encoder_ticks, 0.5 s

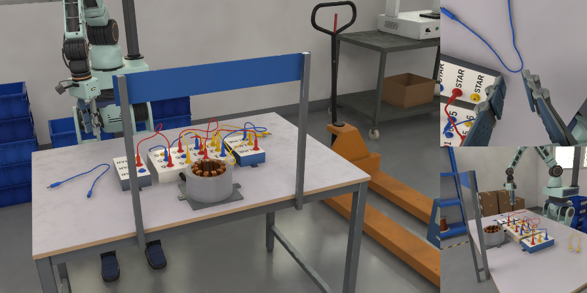R joints 26 31 9 115 -5 37 -138, 438 -124 967, -3 4 -100, -82 -57 0, 30. Torso joints 451. Base. Camera 1983 -203 1546, -86 31 -41, 35 94 -3
2339,2402,2152,3358,1990,2464,474,30,451,0,0,2048

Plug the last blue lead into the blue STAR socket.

2059,2384,1915,3465,1716,2149,643,30,451,0,0,2048
